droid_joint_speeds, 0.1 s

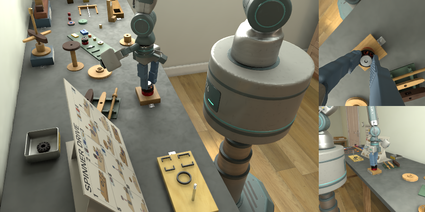R joints 15 38 134 3 8 34, 389 -93 67, -1 1 -100, 79 62 0, 27. Torso joints 260. Base. Camera 501 797 704, -14 -76 -64, -99 17 2

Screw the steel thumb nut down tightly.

[0.05, 0.00, -0.01, 0.07, 0.00, 1.01, 1.00, 0.000, 0.000, 0.000, 0.00]
